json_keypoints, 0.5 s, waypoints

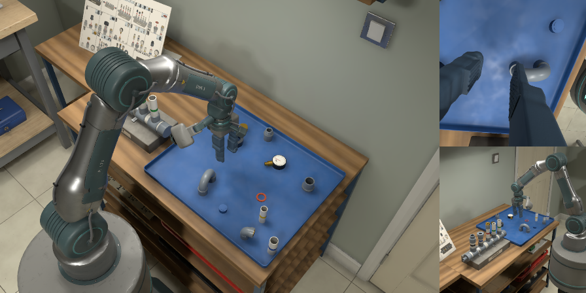R 512 -74 123, -9 -11 -99, -99 9 8, 40. Base. Camera -138 -607 1209, 48 40 -78, 65 -76 1
{"arm": {"points": [522.8, -60.4, 241.6, 541.7, -76.8, 120.5, 482.3, -71.5, 125.3]}, "base": [0.0, 0.0, 0.000]}

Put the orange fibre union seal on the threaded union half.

{"arm": {"points": [539.7, -208.9, 172.8, 552.1, -227.7, 51.2, 493.1, -221.4, 58.9]}}
